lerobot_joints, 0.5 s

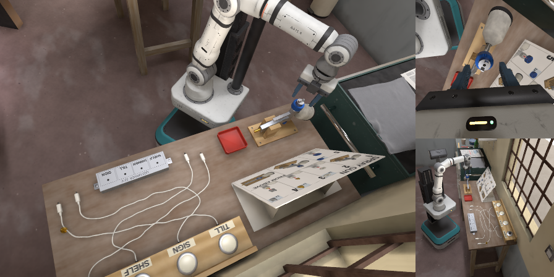R joints -85 5 87 0 87 87, 101 445 229, 1 1 -100, 3 100 1, 58. Torso joints 281. Base. Camera 770 348 902, -43 -14 -89, -52 84 12
{"j1.pos": -84.9, "j2.pos": 5.0, "j3.pos": 86.7, "j4.pos": -0.4, "j5.pos": 87.5, "j6.pos": 86.5, "grip.pos": 53, "t1.pos": 280.7, "forward.pos": 0.0, "left.pos": 0.0, "turn_left.pos": 0.0}

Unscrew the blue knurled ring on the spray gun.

{"j1.pos": -84.9, "j2.pos": 4.8, "j3.pos": 93.3, "j4.pos": -0.4, "j5.pos": 81.0, "j6.pos": 86.5, "grip.pos": 53, "t1.pos": 280.7, "forward.pos": -0.9, "left.pos": 0.0, "turn_left.pos": 0.0}
